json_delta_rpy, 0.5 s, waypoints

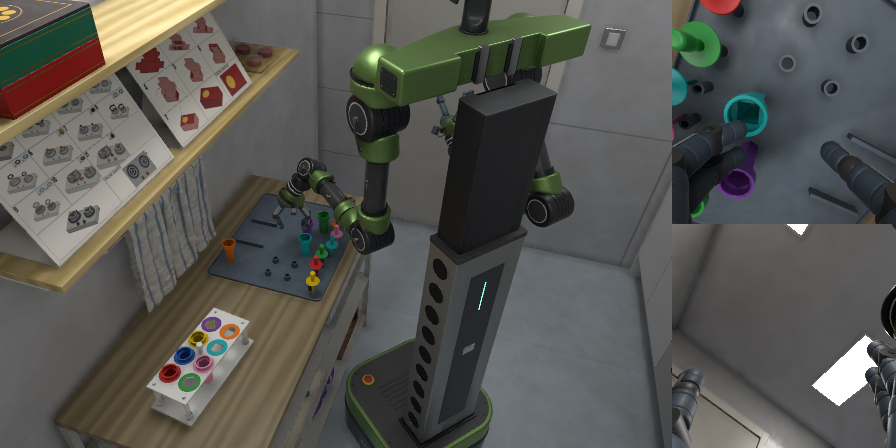R 304 -222 1352, 20 -1 98, -98 1 20, 126, tips 0 -75 146, 12 74 147, -12 74 147. L 446 293 909, 0 0 -100, 44 90 0, 59, tips 0 38 145, 12 -37 147, -12 -37 146. Base. Camera -906 925 2122, 67 -40 -63, -51 -86 1

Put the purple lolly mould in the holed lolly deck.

{"right": {"thumb": {"thumb_x": 0.0, "thumb_y": 0.1, "thumb_z": 0.0}, "index": {"index_x": 0.0, "index_y": -0.1, "index_z": 0.0}, "middle": {"middle_x": 0.0, "middle_y": -0.1, "middle_z": 0.0}}, "left": {"position": {"x": 51.9, "y": -81.5, "z": -6.0}, "rotation": {"roll": -0.7, "pitch": 0.0, "yaw": -5.3}, "grip": 0.47, "thumb": {"thumb_x": 0.0, "thumb_y": 0.7, "thumb_z": 0.0}, "index": {"index_x": 0.0, "index_y": 0.0, "index_z": 0.1}, "middle": {"middle_x": 0.0, "middle_y": -0.4, "middle_z": 0.0}}, "base": {"forward": 0.6, "left": -0.2, "turn_left": 0.0}}
